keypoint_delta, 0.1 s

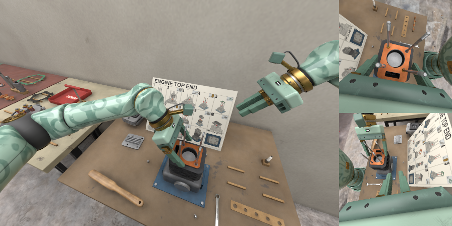R 230 255 305, -66 74 9, 11 -2 99, 19. L 50 368 234, 53 82 -20, -34 0 -94, 92. Base. Head 0 41. Camera 568, 0 66 75, 100 0 0

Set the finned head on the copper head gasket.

R500500500 L484487506500501499500501499 B500500500
